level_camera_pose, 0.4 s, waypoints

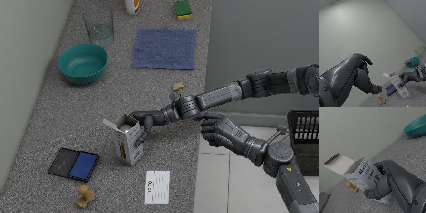R -177 1336 1098, -57 25 -78, -81 -3 59, 57, tips 15 7 124, 21 80 125, 4 80 125, -13 79 121, -28 77 109. L 64 1130 944, -70 57 43, 48 82 -31, 51, tips 15 -1 124, 15 -91 125, 6 -44 74, -10 -40 66, -22 -39 59. Camera 1429, -4 74 68, 100 5 0
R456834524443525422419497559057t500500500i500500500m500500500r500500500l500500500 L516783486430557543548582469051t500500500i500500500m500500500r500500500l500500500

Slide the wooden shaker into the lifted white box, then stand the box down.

R456835524443526422419497559061t500499500i500501500m500502500r500503500l500502500 L516783486430557543548582469050
